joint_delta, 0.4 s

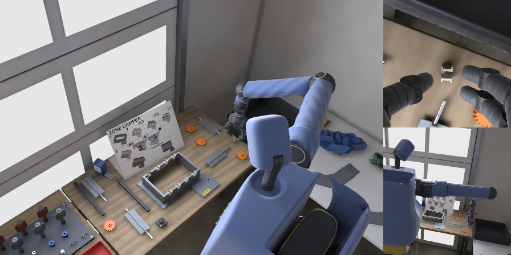R joints 91 80 -121 94 -60 -2 -88, 566 -730 59, 0 0 -100, -98 -20 0, 36, tips 0 -30 176, 15 28 178, -15 29 178. Torso joints 897. Base. Camera -164 689 1736, 42 -55 -72, -76 -64 5

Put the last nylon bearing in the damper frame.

R476487497487526501501490t500506500i500496500m500496500 B500500500
